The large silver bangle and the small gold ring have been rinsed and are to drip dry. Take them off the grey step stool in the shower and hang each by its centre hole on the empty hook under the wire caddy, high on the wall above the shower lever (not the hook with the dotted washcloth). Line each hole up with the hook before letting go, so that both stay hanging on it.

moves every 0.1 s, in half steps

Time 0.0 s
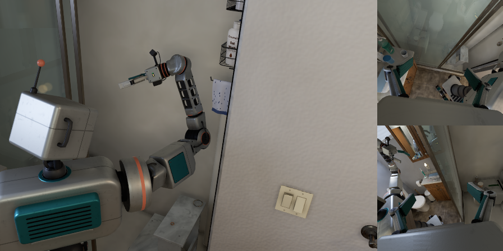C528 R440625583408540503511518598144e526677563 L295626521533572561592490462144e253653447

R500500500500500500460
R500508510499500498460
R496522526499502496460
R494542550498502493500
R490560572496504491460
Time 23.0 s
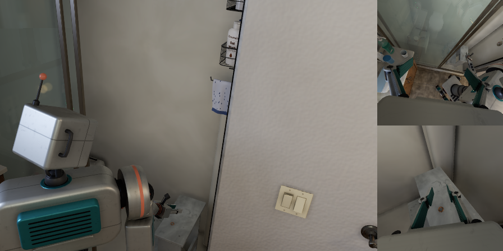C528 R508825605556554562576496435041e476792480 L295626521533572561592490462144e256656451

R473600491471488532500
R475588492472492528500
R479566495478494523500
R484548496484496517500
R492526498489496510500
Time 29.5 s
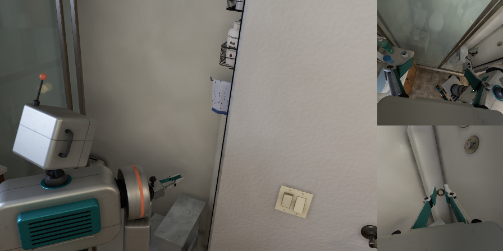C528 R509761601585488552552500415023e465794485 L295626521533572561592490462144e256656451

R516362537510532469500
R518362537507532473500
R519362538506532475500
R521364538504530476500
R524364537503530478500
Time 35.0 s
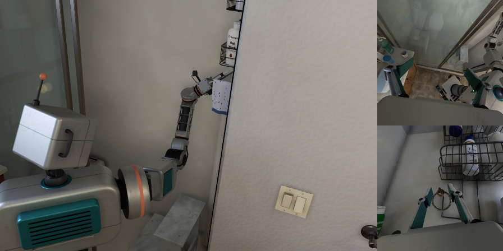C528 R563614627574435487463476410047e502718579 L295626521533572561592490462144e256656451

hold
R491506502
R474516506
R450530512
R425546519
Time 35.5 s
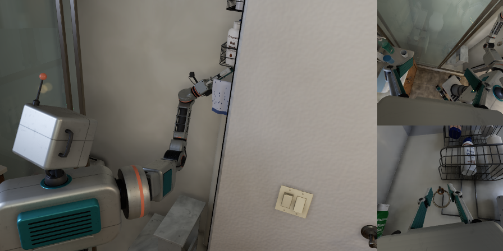C528 R558617629574434487463476410047e500720579 L295626521533572561592490462144e256656451

R410562523
R402578523
R406584520
R418584517
R436572511
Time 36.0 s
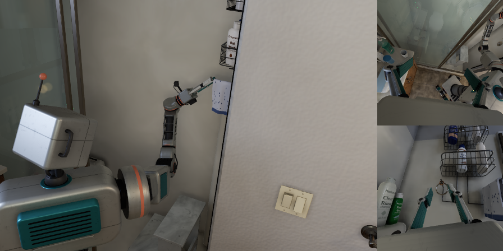C528 R539633633575434488464475410047e491733579 L295626521533572561592490462144e256656451

R451556508
R468536504
R483520502
hold
R500502500
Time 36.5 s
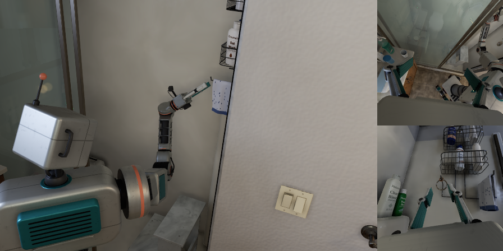C528 R534640634574434487463476410047e487738578 L295626521533572561592490462144e256656451

hold
hold
hold
hold
hold
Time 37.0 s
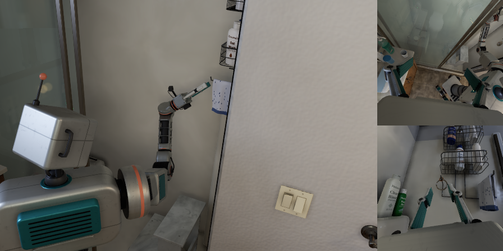C528 R534640634574435487463476410047e487738578 L295626521533572561592490462144e256656451

hold
hold
hold
hold
hold
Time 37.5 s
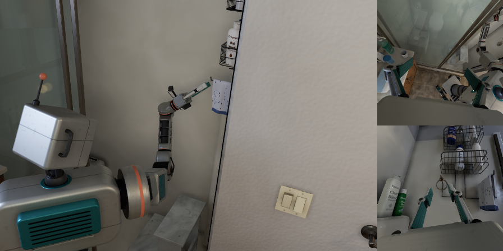C528 R534640634574435487463476410047e487738578 L295626521533572561592490462144e256656451

hold
hold
hold
hold
hold
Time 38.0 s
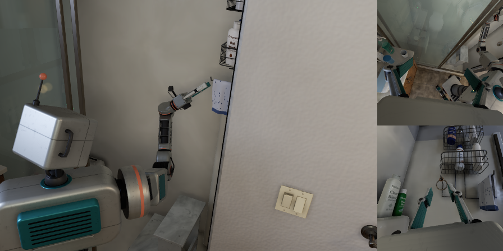C528 R534640634574435487463476410047e487738578 L295626521533572561592490462144e256656451

done
